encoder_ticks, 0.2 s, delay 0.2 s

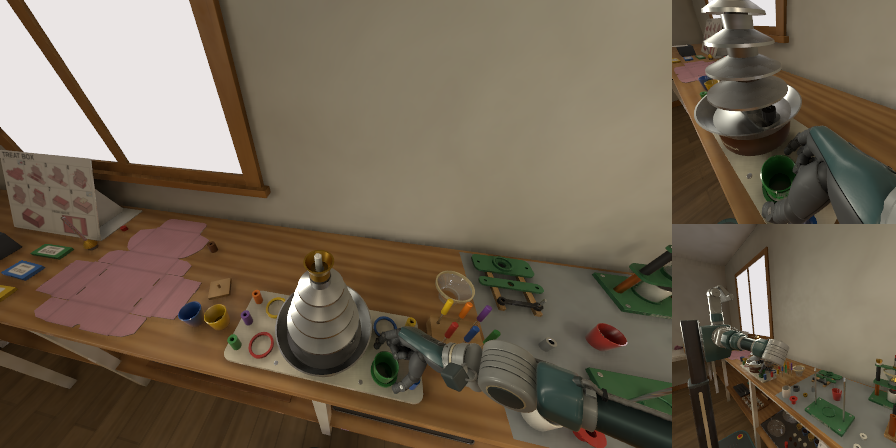R joints 72 71 -109 134 60 -20 49, 321 -52 56, -31 49 -82, 85 53 0, 48, tips 15 4 124, 15 89 125, 6 44 74, -10 40 63, -22 40 58. Torso joints 677. Base. Camera 134 15 607, 73 18 -66, 23 -97 0
2864,2859,807,3571,2725,1820,2605,48,15,4,124,15,89,125,6,44,74,-10,40,63,-22,40,58,677,0,0,2048

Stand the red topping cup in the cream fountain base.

2962,2936,854,3641,2833,1701,2611,48,15,3,124,15,89,125,6,44,73,-10,40,66,-22,39,59,677,0,0,2048
